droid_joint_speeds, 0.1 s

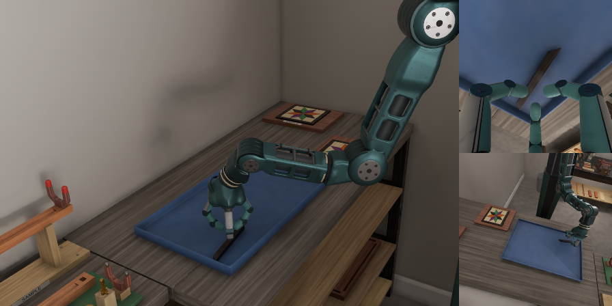R joints -35 13 91 -18 -69 -152, 456 224 48, 0 0 -100, -99 -13 0, 28, tips 0 -22 136, 19 11 137, -19 11 137. Torso joints 789. Base. Camera -191 1090 791, 53 -73 -43, -82 -57 -5

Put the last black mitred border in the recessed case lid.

[0.00, -0.02, -0.24, -0.04, 0.25, 0.09, 0.81, 0.000, 0.000, 0.000, 0.000, 0.000, 0.000, 0.000, 0.000, 0.000, 0.000, 0.000, 0.000, 0.00]
